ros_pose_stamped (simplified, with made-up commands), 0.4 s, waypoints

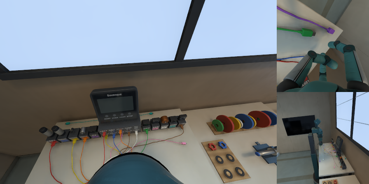R 63 532 61, 2 62 -79, 2 79 62, 38, tips 0 30 106, 22 13 152, -23 13 152. Base. Head -8 45. Camera 110 -12 805, 70 -10 -71, -14 -99 0
pose: {position: {x: 0.0633, y: 0.5316, z: 0.0607}, orientation: {x: 0.012, y: 0.945, z: 0.325, w: 0.006}}
gripper: {position: 0.0377}
thumb: {thumb_x: 0.0000, thumb_y: 0.0296, thumb_z: 0.1065}
index: {index_x: 0.0224, index_y: 0.0129, index_z: 0.1523}
middle: {middle_x: -0.0226, middle_y: 0.0130, middle_z: 0.1522}
base: {forward: 0.0000, left: 0.0000, turn_left: 0.000}
head: {pan: -0.145, tilt: 0.790}

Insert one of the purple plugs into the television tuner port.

pose: {position: {x: 0.0174, y: 0.5623, z: 0.0602}, orientation: {x: 0.011, y: 0.945, z: 0.326, w: 0.003}}
thumb: {thumb_x: 0.0000, thumb_y: 0.0294, thumb_z: 0.1060}
index: {index_x: 0.0225, index_y: 0.0125, index_z: 0.1523}
middle: {middle_x: -0.0230, middle_y: 0.0133, middle_z: 0.1524}
base: {forward: -0.0001, left: 0.0000, turn_left: 0.000}
